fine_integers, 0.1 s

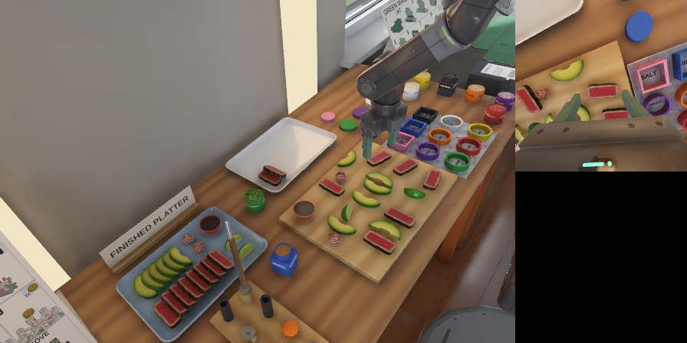R 529 -101 60, 0 1 -100, -35 -94 -1, 77. Base. Camera 245 641 693, 53 -52 -67, -77 -63 -12
52852,-10133,5957,-30839,5576,-35,7732,0,0,0

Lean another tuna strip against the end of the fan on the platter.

52563,-10318,5781,-30871,5623,-26,7732,-12,-2,-1
